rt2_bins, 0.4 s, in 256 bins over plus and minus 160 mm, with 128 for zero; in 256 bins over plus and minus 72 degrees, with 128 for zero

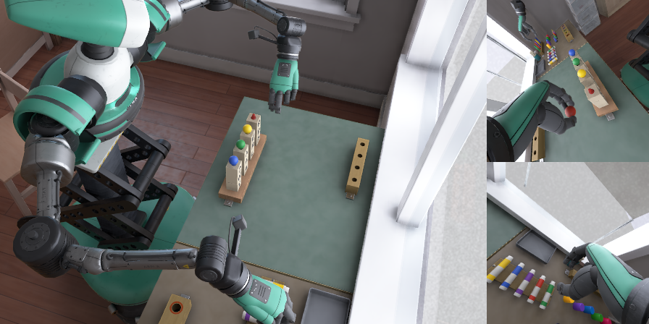R 641 -417 192, 0 0 -100, 100 1 0, 41, tips 16 19 124, 24 75 125, 6 75 125, -10 41 66, -21 39 59. L 492 201 164, 1 1 -100, -12 99 1, 19, tips 15 -29 124, 24 -63 126, 6 -64 125, -10 -41 59, -22 -40 53. Base. Camera 708 -805 1157, -19 60 -78, 95 31 1

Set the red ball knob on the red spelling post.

0 128 128 128 128 128 128 145 128 128 128 128 128 128 128 128 128 128 128 128 128 128 128 93 104 128 128 128 119 244 128 128 128 128 128 128 128 128 128 128 128 128 128 128 128 128 128 128
